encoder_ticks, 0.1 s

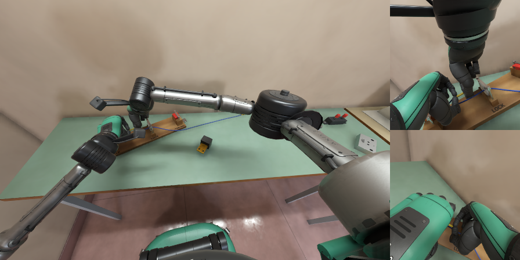R joints 84 12 -84 86 53 -66 63, 529 131 65, -14 16 -98, 95 31 -9, 0, tips 17 38 107, 19 52 108, 6 45 63, -10 43 56, -22 42 51. L joints 20 42 -33 130 -10 -71 71, 521 160 67, 47 -11 -88, -86 -27 -43, 0, tips 17 -37 106, 19 -52 109, 7 -43 67, -10 -40 59, -21 -39 54. Torso joints 213. Base. Head -11 40. Camera 152 -17 459, 64 -15 -76, -19 -98 3
3009,2182,1096,3026,2652,1293,2766,0,17,38,107,19,52,108,6,45,63,-10,43,56,-22,42,51,2273,2520,1669,3527,1940,1244,2857,0,17,-37,106,19,-52,109,7,-43,67,-10,-40,59,-21,-39,54,213,0,0,2048,1918,2504

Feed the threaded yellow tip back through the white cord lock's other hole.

3009,2182,1096,3026,2652,1293,2767,0,17,37,107,19,53,108,6,45,63,-10,41,56,-21,42,51,2273,2520,1668,3527,1940,1244,2857,0,17,-43,104,20,-46,105,7,-43,64,-10,-41,57,-21,-40,52,213,0,0,2048,1920,2504
